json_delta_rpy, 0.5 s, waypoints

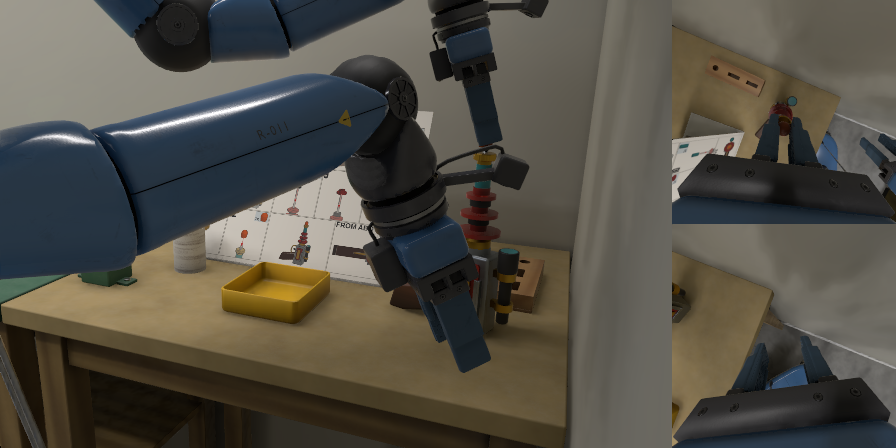R 445 -187 114, 38 -14 -91, -34 -94 0, 46. L 648 -1 265, 24 -20 -95, -65 -76 0, 18. Base. Camera 90 -549 356, 51 82 -27, 85 -52 2

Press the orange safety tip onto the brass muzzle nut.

{"right": {"position": {"x": 0.1, "y": -0.1, "z": -0.1}}, "left": {"position": {"x": 0.6, "y": -0.3, "z": -6.8}, "grip": 0.00}, "base": {"forward": -0.1, "left": 0.0, "turn_left": 0.0}}
